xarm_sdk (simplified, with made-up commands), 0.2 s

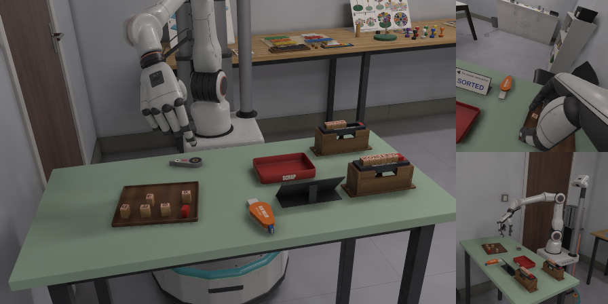R 551 -78 166, -6 33 -94, 100 -4 -8, 25, tips 22 34 177, 22 99 178, 9 61 105, -14 57 94, -30 55 84. Camera 1561 -75 610, -89 8 -45, 11 99 -5
arm.set_servo_cartesian([551.3, -77.8, 166.2, -175.2, -19.3, 86.1])
arm.set_gripper_position(156)
arm.move_thumb(21.6, 33.9, 176.6)
arm.move_index(21.8, 99.0, 178.2)
arm.move_middle(8.9, 61.2, 105.5)
arm.move_ring(-14.0, 57.2, 93.6)
arm.move_little(-30.0, 55.4, 84.4)

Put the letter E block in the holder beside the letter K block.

arm.set_servo_cartesian([567.2, -127.3, 164.7, -176.8, -20.3, 87.2])
arm.set_gripper_position(155)
arm.move_thumb(21.8, 33.4, 176.6)
arm.move_index(21.6, 99.2, 178.1)
arm.move_middle(8.7, 61.5, 105.8)
arm.move_little(-30.4, 55.2, 84.7)
